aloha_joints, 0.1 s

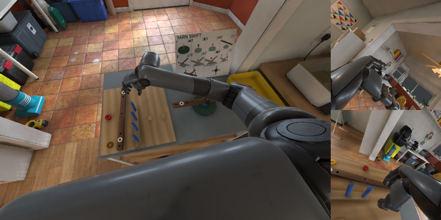R joints 44 32 -56 104 53 -60 8, 532 60 180, -3 4 -100, 48 88 2, 45, tips 17 16 124, 26 77 124, 6 78 125, -15 78 121. L joints -14 61 69 133 -138 64 -71, 437 460 692, 99 -13 1, -13 -96 -24, 96, tips 17 13 122, 29 -106 123, 6 -107 125, -18 -107 121. Torso joints 761. Base. Head -13 62. Camera 113 -15 698, 46 -11 -88, -23 -97 0
[-0.249, 1.064, 1.202, 2.328, -2.409, 1.121, -1.235, 1.00, 0.017, 0.013, 0.122, 0.029, -0.106, 0.123, 0.006, -0.107, 0.125, -0.018, -0.107, 0.121, 0.766, 0.565, -0.969, 1.819, 0.918, -1.044, 0.135, 0.46, 0.017, 0.016, 0.124, 0.026, 0.077, 0.124, 0.006, 0.078, 0.125, -0.015, 0.078, 0.121, 0.761, 0.000, 0.000, 0.000, -0.234, 1.075]

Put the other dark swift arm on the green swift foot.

[-0.249, 1.063, 1.202, 2.328, -2.408, 1.119, -1.236, 1.00, 0.017, 0.013, 0.122, 0.029, -0.106, 0.124, 0.006, -0.107, 0.125, -0.018, -0.107, 0.121, 0.852, 0.416, -1.036, 1.612, 0.983, -0.981, -0.022, 0.46, 0.017, 0.016, 0.124, 0.026, 0.077, 0.124, 0.006, 0.078, 0.125, -0.015, 0.078, 0.121, 0.761, 0.000, 0.000, 0.000, -0.234, 1.074]
